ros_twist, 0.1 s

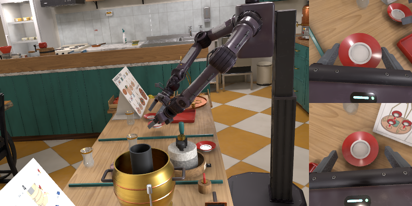R 636 52 40, 54 46 -71, 64 -76 -1, 110. L 555 277 56, 69 -37 -62, -47 -88 0, 94. Base. Camera 88 1716 651, 29 -91 -30, -96 -28 -10

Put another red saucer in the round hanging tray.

right_twist: {linear: {x: 0.044, y: 0.034, z: -0.060}, angular: {x: 0.00, y: 0.00, z: 0.00}}
right_gripper: {position: 0.110}
left_twist: {linear: {x: 0.000, y: 0.000, z: 0.000}, angular: {x: 0.00, y: 0.00, z: 0.00}}
left_gripper: {position: 0.088}
cmd_vel: {linear: {x: 0.000, y: 0.000}, angular: {z: 0.00}}
